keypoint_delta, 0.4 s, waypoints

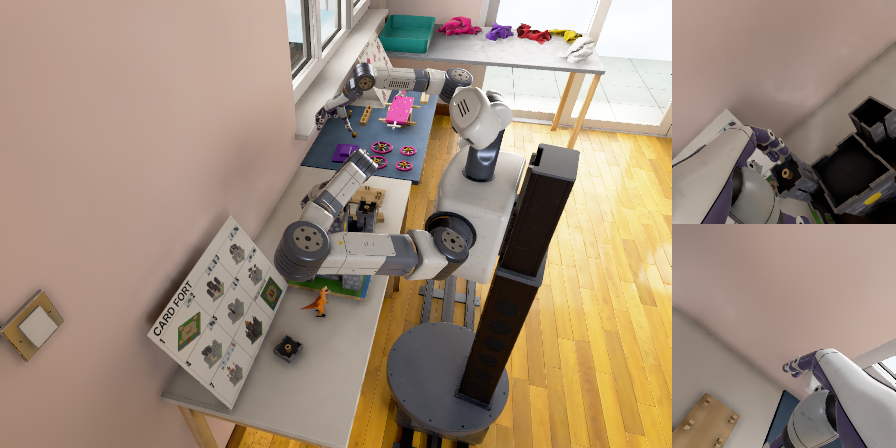R -22 788 1452, 0 100 0, -97 0 23, 96, tips 15 -13 123, 24 104 125, 6 106 125, -10 40 66, -21 39 60. L -50 806 973, -1 100 -1, 94 1 -34, 73, tips 15 -3 124, 24 -91 125, 6 -91 125, -10 -40 66, -21 -39 59. Base. Camera 1060, -1 65 76, 100 2 0

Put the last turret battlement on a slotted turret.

R501500501t500500500i500502499m500500500r500500499l500500500 L436574376500501488501501512t500500500i500500500r500500500l500500500 B500500500
